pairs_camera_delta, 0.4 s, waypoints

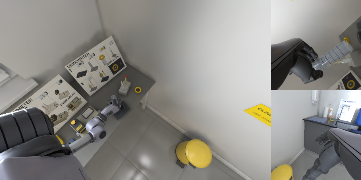R 302 561 513, 40 5 92, 84 37 -39, 96, tips 15 -12 123, 26 105 124, 5 106 125, -16 106 122, -40 102 103. L -140 60 857, -1 -78 63, -97 16 18, 25, tips 15 -23 124, 22 -63 125, 5 -63 125, -12 -43 56, -28 -40 50. Base. Head 49 64. Camera 966, 0 -44 -90

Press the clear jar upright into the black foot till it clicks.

R: position x=+0 y=+0 z=+0 | L: position x=+31 y=+14 z=-10 rotation rx=+10.4 ry=-5.3 rz=+12.3 grip=-15 thumb thumb_x=+8 thumb_y=-44 thumb_z=-20 index index_x=-2 index_y=+23 index_z=-10 middle middle_x=+0 middle_y=+20 middle_z=-9 ring ring_x=+0 ring_y=+0 ring_z=+0 little little_x=+0 little_y=+1 little_z=+1 | base forward=+0 left=+0 turn_left=+0.0
